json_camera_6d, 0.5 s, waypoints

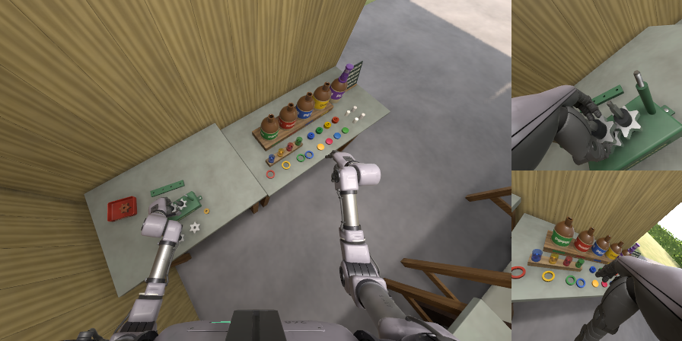R 351 -12 793, 0 36 93, 0 -93 36, 96, tips 15 -12 123, 26 105 124, 5 106 125, -16 106 122, -40 102 103. L -421 187 844, 0 36 93, 57 77 -30, 46, tips 14 -17 124, 23 -77 126, 5 -79 126, -13 -72 122, -33 -72 109. Base. Camera 954, 0 -36 -93
{"right": {"position": [0.351, -0.012, 0.793], "rotation": [-1.000, 0.002, -0.001, -0.002, -0.932, 0.362], "gripper": 0.096, "thumb": [0.015, -0.012, 0.123], "index": [0.026, 0.105, 0.124], "middle": [0.005, 0.106, 0.125], "ring": [-0.016, 0.106, 0.122], "little": [-0.040, 0.102, 0.103]}, "left": {"position": [-0.421, 0.187, 0.844], "rotation": [0.823, -0.530, 0.204, 0.568, 0.767, -0.298], "gripper": 0.046, "thumb": [0.014, -0.017, 0.124], "index": [0.023, -0.077, 0.126], "middle": [0.005, -0.079, 0.126], "ring": [-0.013, -0.072, 0.122], "little": [-0.033, -0.072, 0.109]}, "base": [0.000, 0.000, 0.000]}

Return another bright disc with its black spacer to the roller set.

{"right": {"position": [0.350, -0.012, 0.793], "rotation": [-1.000, 0.002, -0.001, -0.002, -0.932, 0.362], "gripper": 0.096, "thumb": [0.015, -0.012, 0.123], "index": [0.026, 0.105, 0.124], "middle": [0.005, 0.106, 0.125], "ring": [-0.016, 0.106, 0.122], "little": [-0.040, 0.102, 0.103]}, "left": {"position": [-0.416, 0.185, 0.764], "rotation": [0.823, -0.530, 0.204, 0.568, 0.767, -0.299], "gripper": 0.070, "thumb": [0.014, -0.005, 0.124], "index": [0.024, -0.089, 0.126], "middle": [0.005, -0.089, 0.126], "ring": [-0.014, -0.089, 0.122], "little": [-0.037, -0.089, 0.109]}, "base": [0.000, 0.000, 0.000]}
